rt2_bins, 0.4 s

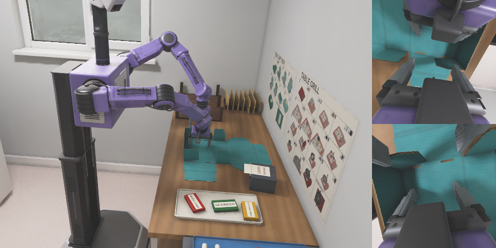R 512 143 19, -2 41 -91, 100 5 0, 93. L 507 217 84, -1 -8 -100, -100 -5 2, 94. Base. Camera 497 -1323 835, -4 90 -43, 100 7 6

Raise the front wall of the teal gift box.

0 121 126 187 127 127 129 46 128 128 128 128 128 128 0 128 128 128
